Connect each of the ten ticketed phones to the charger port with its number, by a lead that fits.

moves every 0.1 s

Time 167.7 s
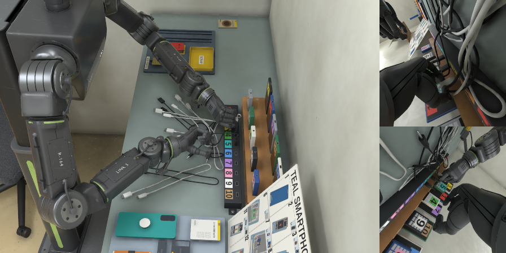C544 R521748483597514479522500598014t514521591i514558591m505537563r491534555l482532550e425729415 L543759522594535495505502600004t515474591i515452593m506462553r491464547l482465543e459724604

L498502499
L498502499
L499503500
L499503500
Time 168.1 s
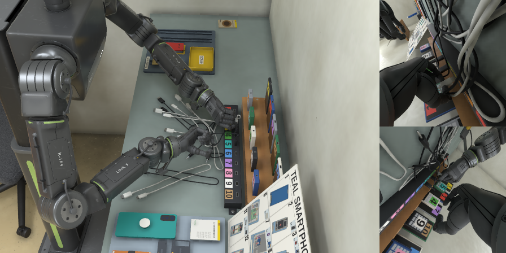C544 R521748483597514479522500598014t514521591i514558591m505537563r491534555l482532550e425729415 L543760522594535497503502600004t515474591i515452593m506462553r491464547l482465543e458725603

L499503500
hold
L499502500t501492497i501507496
L499501500t501491496i501508495
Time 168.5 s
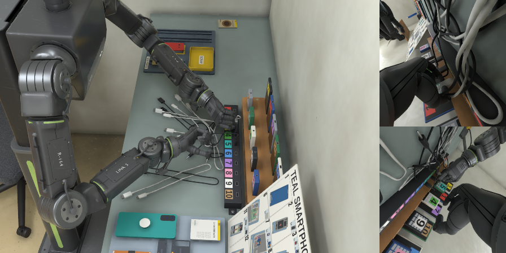C544 R521748483597514479522500598014t514521591i514558591m505537563r491534555l482532550e425729415 L543761522594535497502503600004t514474591i515451593m506462553r491464547l482465543e458725603

Lt502490496i502509495
Lt502489495i502510494
Lt502488495i502511494
Lt502488494i502512493
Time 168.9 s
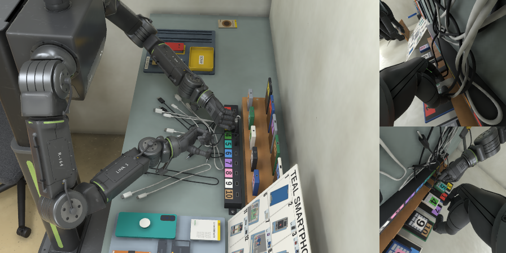C544 R521748483597514479522500598014t514521591i514558591m505537563r491534555l482532550e425729415 L542761522594535497502503600004t514474591i515451593m506462553r491464547l482465543e458725603

hold
hold
hold
L500500502501500499500
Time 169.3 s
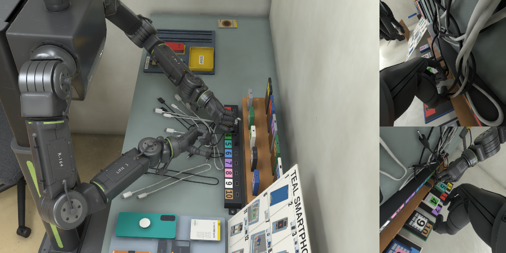C544 R521748483597514479522500598014t514521591i514558591m505537563r491534555l482532550e425729415 L542761522594535497503503600003t512473591i521452593m506462553r491464547l482465543e458726603

hold
L499500501
L499500500500500500500
hold
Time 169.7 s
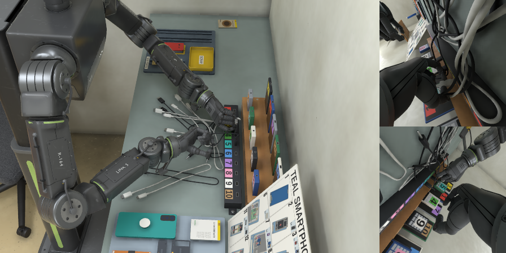C544 R521748483597514479522500598014t514521591i514558591m505537563r491534555l482532550e425729415 L542761522594534497503502600003t512473591i521452593m506462553r491464547l482465543e458726603

hold
hold
hold
hold
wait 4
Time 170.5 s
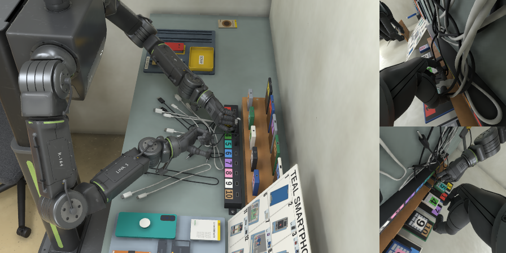C544 R521748483597514479522500598014t514521591i514558591m505537563r491534555l482532550e425729415 L542761522594534497503502600003t512473591i521452593m506462553r491464547l482465543e458726603

hold
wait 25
Lt503490495i496510494
Lt503489495i496511493
Lt503492497i497508495
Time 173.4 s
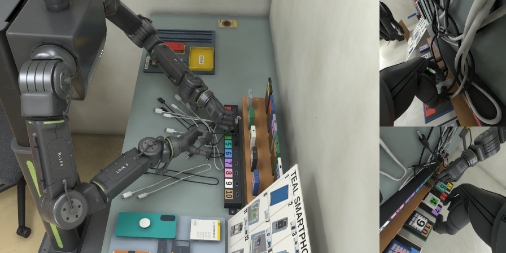C544 R521748483597514479522500598014t514521591i514558591m505537563r491534555l482532550e425729415 L542761522594534497503502600004t512473591i518451593m506462553r491464547l482465543e458726603

Lt503494498i499507496
Lt503493497i498508495
Lt503493497i500507496
Lt502493497
